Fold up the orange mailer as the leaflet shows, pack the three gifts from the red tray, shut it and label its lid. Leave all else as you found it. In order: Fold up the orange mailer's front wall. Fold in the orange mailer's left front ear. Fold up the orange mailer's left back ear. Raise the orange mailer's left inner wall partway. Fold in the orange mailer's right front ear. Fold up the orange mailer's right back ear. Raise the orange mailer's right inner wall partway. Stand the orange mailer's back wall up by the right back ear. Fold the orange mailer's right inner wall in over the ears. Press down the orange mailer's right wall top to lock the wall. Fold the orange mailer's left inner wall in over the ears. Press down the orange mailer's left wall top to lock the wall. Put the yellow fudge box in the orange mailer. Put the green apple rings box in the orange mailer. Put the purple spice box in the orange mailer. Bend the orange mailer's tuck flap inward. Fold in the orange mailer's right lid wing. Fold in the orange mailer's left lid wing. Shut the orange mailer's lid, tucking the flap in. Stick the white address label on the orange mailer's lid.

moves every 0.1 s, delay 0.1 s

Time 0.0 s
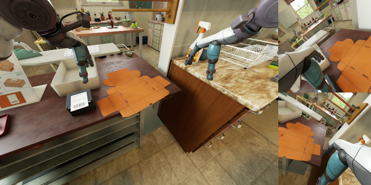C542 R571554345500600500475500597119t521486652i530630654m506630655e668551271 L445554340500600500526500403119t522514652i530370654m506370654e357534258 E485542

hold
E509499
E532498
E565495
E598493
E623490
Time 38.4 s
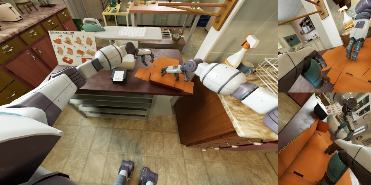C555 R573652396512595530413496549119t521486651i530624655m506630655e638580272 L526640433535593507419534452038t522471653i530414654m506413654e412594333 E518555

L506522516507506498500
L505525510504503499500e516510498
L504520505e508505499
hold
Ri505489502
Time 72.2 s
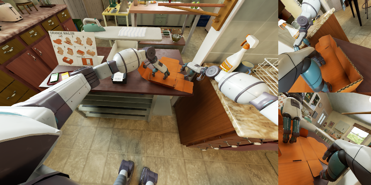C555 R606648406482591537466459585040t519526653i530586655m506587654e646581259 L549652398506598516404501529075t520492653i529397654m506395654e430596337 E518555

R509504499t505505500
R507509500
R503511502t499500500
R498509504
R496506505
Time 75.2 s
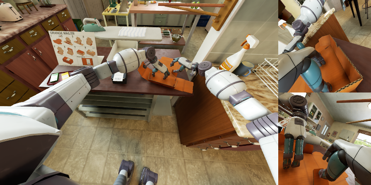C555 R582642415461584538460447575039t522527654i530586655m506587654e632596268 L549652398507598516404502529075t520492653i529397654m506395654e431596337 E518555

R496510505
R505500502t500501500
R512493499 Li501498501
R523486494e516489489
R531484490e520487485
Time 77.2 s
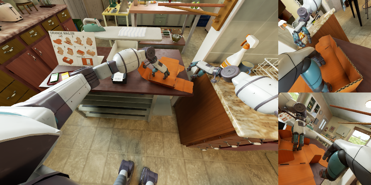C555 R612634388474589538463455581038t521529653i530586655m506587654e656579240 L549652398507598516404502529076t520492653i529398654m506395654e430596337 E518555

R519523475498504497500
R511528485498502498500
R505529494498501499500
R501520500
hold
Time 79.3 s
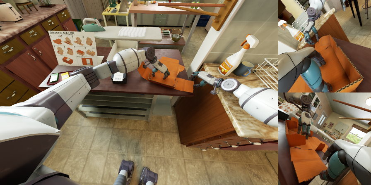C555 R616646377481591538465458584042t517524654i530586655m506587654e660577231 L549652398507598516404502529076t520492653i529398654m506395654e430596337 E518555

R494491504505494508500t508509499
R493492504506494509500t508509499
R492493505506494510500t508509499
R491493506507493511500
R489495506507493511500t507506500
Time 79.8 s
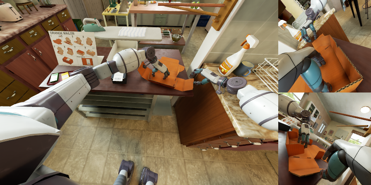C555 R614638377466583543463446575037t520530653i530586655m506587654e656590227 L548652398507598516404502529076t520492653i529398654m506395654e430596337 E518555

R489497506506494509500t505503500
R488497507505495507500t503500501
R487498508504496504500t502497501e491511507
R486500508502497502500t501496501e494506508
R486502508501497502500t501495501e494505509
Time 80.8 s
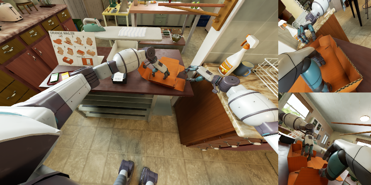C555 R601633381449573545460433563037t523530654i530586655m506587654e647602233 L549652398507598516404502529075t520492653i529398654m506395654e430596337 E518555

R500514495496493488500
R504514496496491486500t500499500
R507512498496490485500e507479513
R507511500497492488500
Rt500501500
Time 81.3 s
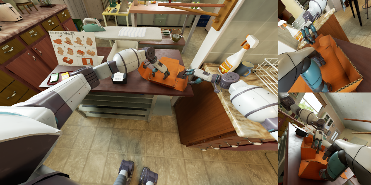C555 R601640376461586533437449559039t522527653i530586655m506587654e651594237 L549652398507598516404502529075t520492653i529398654m506395654e430596337 E518555

hold
R501503503t500502500
Rt500502500
R501504502499499499500t500501500i500496500m500497500
R502504501499496498500i500494500m500495500
R502505501499494498500i500494500
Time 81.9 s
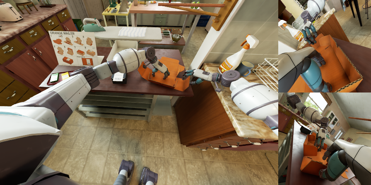C555 R602641375465589530432454557038t521528653i530586655m506586654e651592239 L549652398507598516404502529075t520492653i529398654m506395654e430596337 E518555

R502505501499494498500i500494500m500495500
R503505501500494497500i500494500m500495500
R503505501500494497500i500494500m500495500
R503505501499494497500i500494500m500495500
R503505501499493497500i500494500m500495500
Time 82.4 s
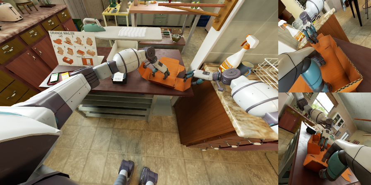C555 R603642374466590527424457549029t521528653i530576655m506579654e650591242 L549652398507598516404502529075t520492653i529398654m506395654e430596337 E518555

R502505500499494497500i500494500m500495500
R502505500499494498500i500493500m500495500
R503504501499495498500i500494499m500495500
R502504502499496498500i500496499m500495500
R502504502m500495500
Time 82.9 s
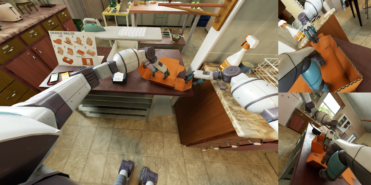C555 R604643372468592522417461539020t521528653i530566655m506570654e649591245 L549652398507598516404502529075t520492653i529398654m506395654e430596337 E518555

Rt500505500i500499500m499500500
Rt500510499i500497499m500500499
Rt501514498i500493498m500498499
Rt501513497i500492497m500497498
Ri500495498
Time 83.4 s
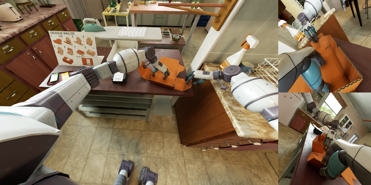C555 R604644372469592522415463538007t521536653i530561653m506567654e649590246 L549652398507598516404502529076t520492653i529398654m506395654e430596337 E518555

Rt501508498i500495498m500497499
hold
Ri499494498
Rm500499500
Rt501508498i499493498m500499500
hold
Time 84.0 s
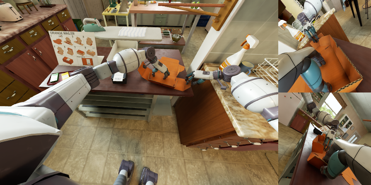C555 R604644372469592522416463538000t522540652i529559653m506562652e649590246 L549652398507598516404502529075t520492653i529398654m506395654e430596337 E518555

R500498504t501509498m500498500
R497485505e504490503
R493474507500499500500e505485504
R488471509
R483474511t501510498m500498500
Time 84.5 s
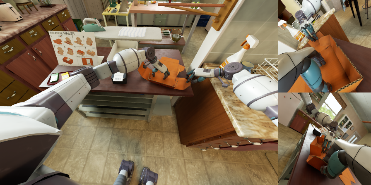C555 R602637373469592522415463538000t522540652i529558653m506561653e650587247 L549652398507598516404502529075t520492653i529398654m506395654e430596337 E518555

R479478513
R476481514
R475486514e496494513
R479492512t501511497m501498499e497496511
R492498506
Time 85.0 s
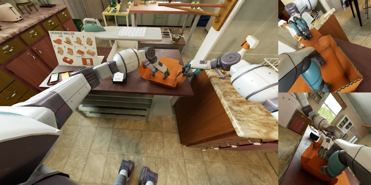C555 R591626377469593521415463538000t522540653i529559654m506560653e649583253 L549652398507598516404502529075t520492653i529398654m506395654e431596337 E518555

R507504500
R521509495
R530513491
R531518491
R529521492e504503488
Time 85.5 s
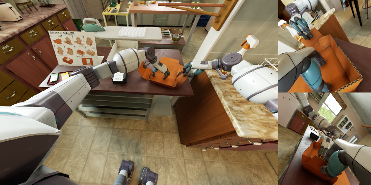C555 R594627376469592522415463537000t522540653i529559654m506560653e650584250 L549652398507598516404502529075t520492653i529398654m506395654e430596337 E518555

R527523492e503502490
R524527493e501505492
R520529495e499508495
R515526497e499507497
hold
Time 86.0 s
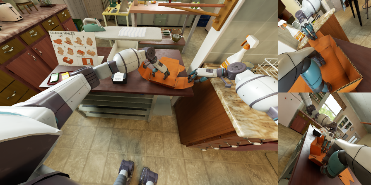C555 R606639371468592522415462537000t522540653i529560654m506561653e651588245 L549652398507598516404502529075t520491653i529397654m506395654e431596337 E518555

R504504501
hold
R503502502m500496498
hold
hold
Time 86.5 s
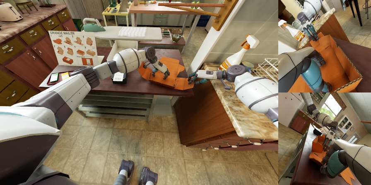C555 R608641371468592522416461537000t522540653i529561654m506561654e651588245 L549652398507598516404502529075t520491653i529397654m506395654e431596337 E518555

R502502503500500500500
hold
hold
R502503502
R502504502t500507499i500494498m500497499 L499521501t501498501i501498500
Rt500502500i500498500m500499500 L499514501t501505502i501491502m500493501
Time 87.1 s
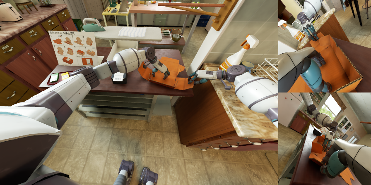C555 R607641371467592523416461537000t522540653i529561654m506561654e650589245 L549652398507598516404502528075t520491653i529397654m506395654e431596337 E518555

Rt500500499i500501500m500501500 L499507501t502514501i501485501m500482500
Rt500500499 L500501499t502521499i501475499m500477500
Rt500499499m500501499 L500496498499502500500t502522497i501482498
Rt500499500i500501500m500501500 L502492494499503500500t501514497i500490498
Rt500497500i500504500m500504500 L503493490499504501500t500505498
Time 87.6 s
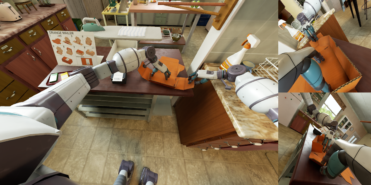C555 R607641370467592522416461537004t522538653i530562654m506562654e650588243 L548651396506599515405502530117t522510653i530373654m506372655e429595336 E518555

R501502498499500499500t500493500i500514501m500510500 L504498487499506502500t500501500
R503501498t500491500i500518501m500516500 L504500487499506502500t500498501
R505496498499500499500i500515500m500515501 L504501488498505502500
R506489497 L502502491498504501500
R509480497t500500501 L501501495499502501500
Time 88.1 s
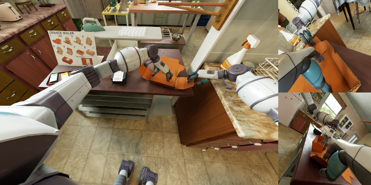C555 R609640370469593521415463537029t522529653i530579655m506578654e651587243 L550649390505599513408500539119t522514652i530372654m506370655e432595337 E518555

R510475498t500502500 L500502497
R508474506t500503500e503487505
R503477516t500503500
R495485529499501500500t500503500
R487495539499503498500t500503500 L500504500
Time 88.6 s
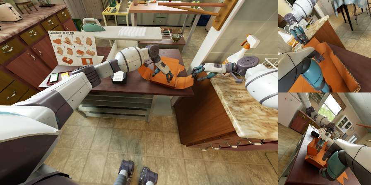C555 R613627372469593522415463537031t522531653i530582655m506582654e652581245 L551649389504599512408499540119t522514652i530372654m506370655e432595337 E518555

R481502544500505496500 L500506500
R477505546500506494500e481494536 L500507500
R474507545500508493500e481493534 L500509500
R474509543501509492500e481494531 L500511500
R476516538501509492500 L499512499
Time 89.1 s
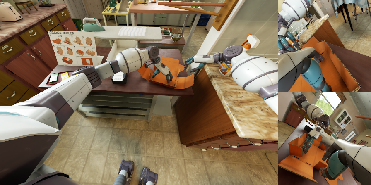C555 R603627395477595522417469546028t522534653i530582655m506582654e642579265 L551652389504599512408499540119t522514652i530372654m506370655e433596336 E518555

R480518531501507494500 L499512499
R489513518501504497500 L500512499500501501500m500499500
Li501498499
R503502501501501499500
hold
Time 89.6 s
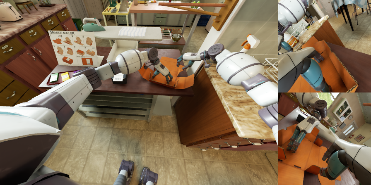C555 R595633408487596524419476554028t522534653i530582655m506582654e635579275 L551653389507599512409502541119t522514652i529372654m505370654e433597336 E518555

Li501496499
Lt500498501m501498501
Li501495498m501497501
R501500500
hold
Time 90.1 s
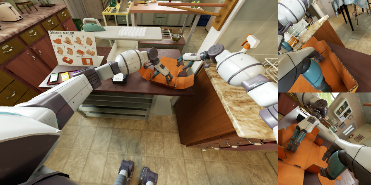C555 R595633408488596525419476554028t522534653i530582655m506582654e635579274 L551653389507599512409502540119t522514652i530371654m505371654e433597336 E518555

R500500500 Li501495498
hold
Lt500498501i501494498m501497501
hold
L500511500m501497501
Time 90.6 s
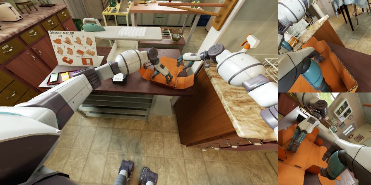C555 R595633408488596525419476554028t522534653i530582655m506582654e636579274 L551653389507599512409502540119t521514652i530371654m506370654e433597336 E518555

L500514500i500501500
L500517499i500503501
L500519499m501497501
L500521499m501496501
L500523500
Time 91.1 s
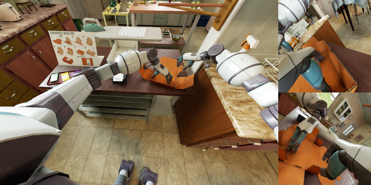C555 R595633408488596525419476554028t522534653i530582655m506582654e636579275 L551653390508599512409502540119t521514652i530369653m505370654e433598336 E518555

Lt501497501
hold
Li499501500
hold
Lt502496501m502495500
L500524500
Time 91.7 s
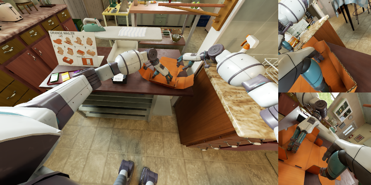C555 R595633408488596525419476554028t522534653i530582655m506582654e636579275 L551653390508599513408502540119t520515651i530370653m505371654e433598336 E518555

R502505504
R502514505 Lm502494501
R502524505 Lt503495502i501500501
R502529506499499501500 Lt503494502
R501526506e491508505 Lt503494502m503494502
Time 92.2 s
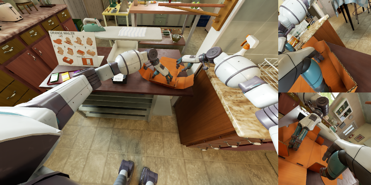C555 R596639409488596525419476554028t522534653i530582655m506582654e634582275 L551653390508599513408502540119t521515651i530370653m505370654e433598336 E518555

R501516505 Lt503493501i500501500
L500524500t503493502
hold
Lt503492502
Lt503492502
Lt503491502m502494500
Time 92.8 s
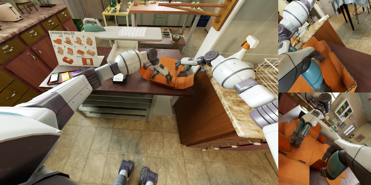C555 R596644410487596524419476553028t522534653i530582655m506582654e632584277 L551653390508599513408502540119t521514651i530371653m506370655e433598336 E518555

R502504504 Lt503493501
R503504504 Lt503494501
R502504504 Lt503495501
hold
Lm501496501
Lm501497501
Rt499501500i500498500m500498500
R501503503500500500500t499504500i500495500m500495500
R500504504 Li500501500
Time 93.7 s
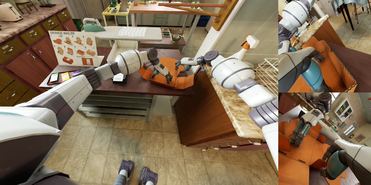C555 R596644410487596524419476553027t522534653i530582655m506581654e631584277 L551653390507599513409501540119t522514651i530370653m506369654e433598337 E518555

Rt500504500i500495500m500495500 Li500503501m501497501
R500504503500500500500t500504500i500495500m500495500 Li499505502
R501503503t500504500i500495500m500495500 Li499508502
Rt500504500i500495500m500495500 Lm501498501
Rt500504500i500495500m500495500 Li500507502
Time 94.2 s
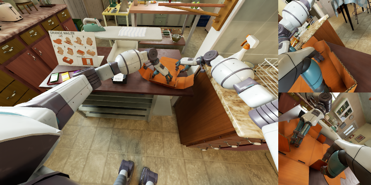C555 R595644410488596525419476553013t521540653i530574655m506573655e631584277 L551653390507599513409502540119t522514651i529373654m506369654e433598337 E518555

Rt500504500i500494500m500495500 Li500509503
Rt500504500i500494500m500495500 Li500510503
Rt500503499i500498499m500499499 Li500510502
Rt501509497i500496497m500498498
Rt501515495i500493496m500496497 Li501510502
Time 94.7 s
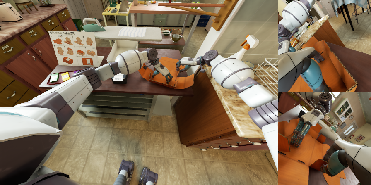C555 R595644410488596525419476553003t521543654i530566655m506568655e631584277 L551653390508599512409502541119t522515651i529374655m506370655e433598337 E518555

Rm500494497 Li501511503
Rt501514495i500494498m500493497 Lt502494501i501512503
R500501500500500499500
R497496493500499498500m501493497 Li501513503
R493492487500498497500
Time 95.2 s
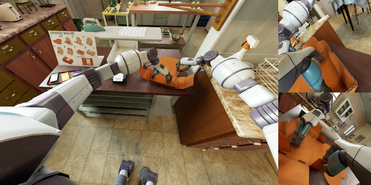C555 R595644409489596525418477553000t521546652i530563653m505569654e632584277 L551653390508599512409502541119t522515651i530375655m506370655e433598336 E518555

R492493483500497496500
R491495481499497496500 Lt502493502
R492498480499497496500t504514496i499493498e515492486 Lt502493502
R491502480500496496500e514493486 Lt503492502
R491507480500496497500t506514496i500492497 Li499512502m499500500
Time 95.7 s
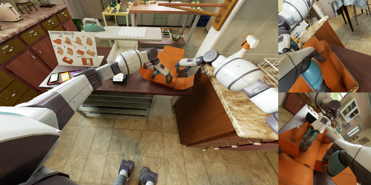C555 R590640399496596526414483548000t518546652i529564654m506567653e639581269 L551653389508599511409502541119t521516650i531375655m507367655e433598337 E518555

R491512480499496497500 Lt502493502m499501500
R492515482499497497500t507514496i500490496m500495499 Lm499502500
R495518486499498498500 Lt503493501
R497519490 Lt503493501m500503500
R498518493498499501500
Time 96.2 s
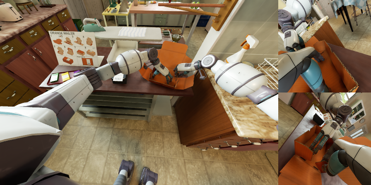C555 R587643390501596528411488543000t518548652i530565654m506566654e644581263 L551653390507599511409502542119t520515650i530375655m506367655e434598337 E518555

R500514497t508513496i499488495 Lt504493502m500503500
Lm500503500
R502509502 Lm500503500
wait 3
Lt505492502m500501501
hold
Lt505493502m500500501
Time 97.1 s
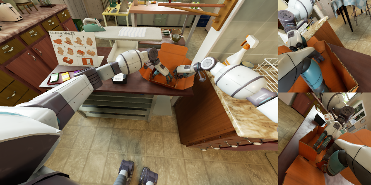C555 R586645388500596528411487543000t520548652i530566655m506566654e645582261 L552653390508599511409502542119t521515651i530375655m506370654e434598337 E518555

Rt508513496i499487494m500496499
hold
hold
hold
Lt505493501
Lm500499500
Rt509513496
Lt505494501
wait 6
Lm499499501
L499525501
hold
L499520501
L499511500
L498499498499499504500
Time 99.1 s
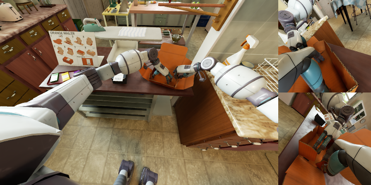C555 R586645388500596528411487543000t520548652i530565654m506566654e645582261 L551653390508599512409502542119t521515650i529374654m506370655e434598337 E518555

L498486496498499504500
L497471496497499503500t498501501i501508502m501500499
L496459495495498503500t496504501i500490498m501501499e496480509
L493458497492494502500i500485497e494479509
L490463502491491501500i500486497
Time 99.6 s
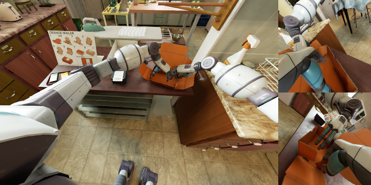C555 R586644388500596528411487543000t521548652i530566654m506566654e645581260 L549641386503600507408500540115t523512652i530385657m506370654e431592338 E518555

L486472506491488501500
L482482510492485501500
L479489512493484501500
L479495513493483501500
L478499513492483501500
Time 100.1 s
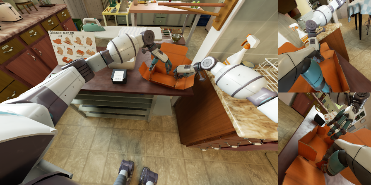C555 R586645388500596528411487543000t521548652i530566654m506566654e645581260 L542626388502600494402503520119t522514652i530373654m506370654e423586339 E518555

L478500512492484500500
L479501511491484499500
L479503509490485498500e479501493
L479503509490485497500
L479504509490485497500
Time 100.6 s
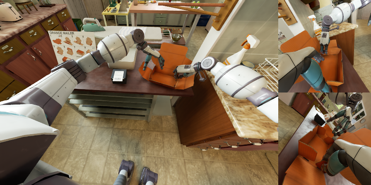C555 R586645388500596528411487543000t521548652i530566654m506566654e645581260 L529624394507597478401504485119t522513652i530373654m506370654e413586336 E518555

Rt508512497i499486494 L480504508490486497500
L479505508489486497500
L480504508489485497500
L481507507490485497500
L485508507491485496500
